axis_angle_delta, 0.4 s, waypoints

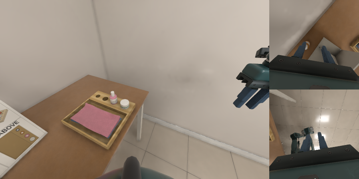R 321 -352 284, 0 1 -100, -18 -98 -1, 26. L 412 717 217, 25 1 -97, 6 -100 0, 54. Base. Camera 116 -2 505, 79 -2 -61, -2 -100 0

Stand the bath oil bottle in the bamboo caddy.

right position: 0.0 0.0 0.0
left position: -3.6 2.3 -3.5; rotation: 0.22 0.59 0.78 0.1
base: 0.0 0.0 0.0
